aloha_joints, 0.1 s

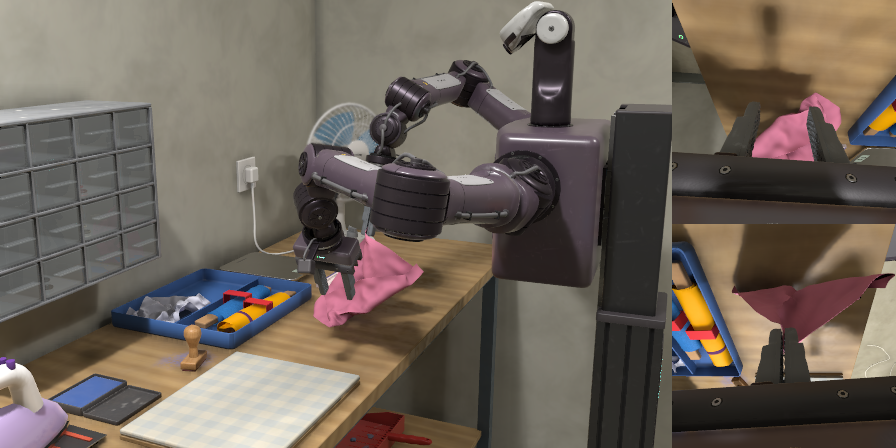R joints 121 30 -98 117 -68 21 96, 408 0 1007, 11 26 -96, -99 5 -10, 2. L joints 127 76 -120 126 -65 26 54, 392 200 943, 3 -48 -88, 100 -2 4, 43. Torso joints 648. Base. Camera -156 1450 1405, 39 -89 -24, -92 -40 -1
[2.213, 1.328, -2.102, 2.203, -1.133, 0.462, 0.940, 0.39, 2.116, 0.522, -1.705, 2.050, -1.186, 0.368, 1.676, 0.02, 0.648, 0.000, 0.000, 0.000]

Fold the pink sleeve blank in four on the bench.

[2.198, 1.348, -2.099, 2.165, -1.089, 0.491, 0.910, 0.39, 2.153, 0.576, -1.683, 2.045, -1.159, 0.400, 1.666, 0.00, 0.649, 0.000, 0.000, 0.000]
